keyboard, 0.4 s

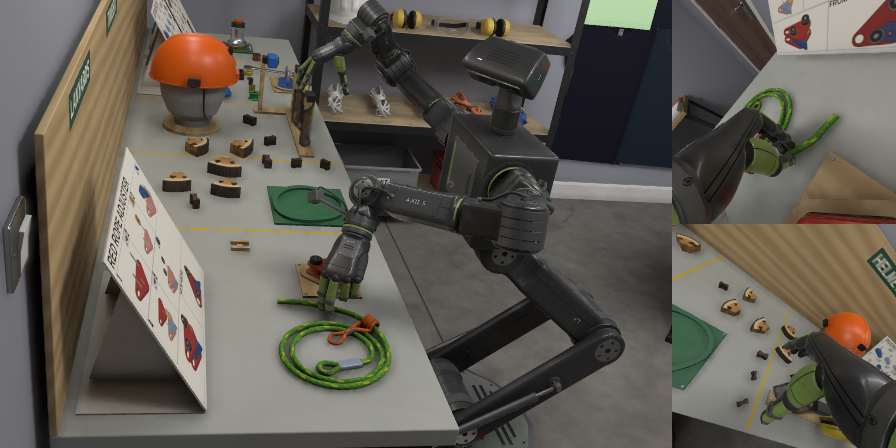R 39 579 1965, 0 100 -1, -100 0 -9, 96, tips 15 -12 123, 21 106 124, 4 106 125, -13 107 122, -28 104 102. L 83 788 1260, -5 100 -2, 30 4 95, 5, tips 15 -33 125, 24 -53 126, 6 -53 127, -10 -42 56, -22 -42 51. Base. Camera 1659, 5 44 90, 99 -12 0

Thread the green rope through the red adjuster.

R> d1 r1 s1 L> d9 r31 s3 i5 e6 j9 x5
